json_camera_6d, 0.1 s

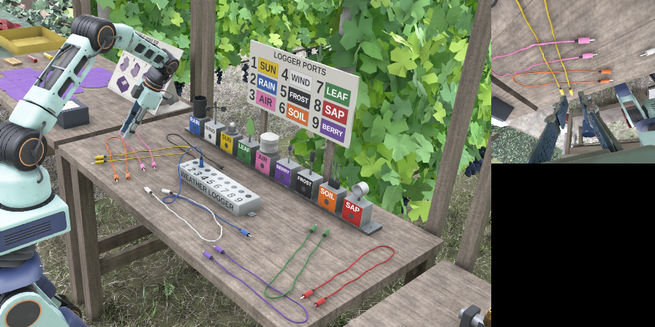R -406 -114 1916, -52 77 36, 38 59 -71, 28. Base. Camera 922, 5 -89 -45
{"arm": {"position": [-0.406, -0.114, 1.916], "rotation": [0.762, 0.233, 0.604, 0.385, 0.588, -0.712], "gripper": 0.028}, "base": [0.000, 0.000, 0.000]}

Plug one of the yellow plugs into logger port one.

{"arm": {"position": [-0.433, -0.083, 1.946], "rotation": [0.685, 0.414, 0.599, 0.368, 0.513, -0.775], "gripper": 0.028}, "base": [0.000, 0.000, 0.000]}
